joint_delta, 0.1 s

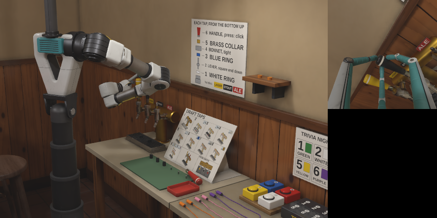R joints 62 28 -110 104 -25 -106 -64, 651 -116 367, 94 -34 -5, -4 2 -100, 30, tips 0 -23 199, 19 9 199, -19 9 199. Torso joints 527. Base. Camera -1595 -1310 882, 87 42 -25, 43 -90 0

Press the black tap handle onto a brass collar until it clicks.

R505503506513505496490485t500522493i468481485m531481485 B500500500
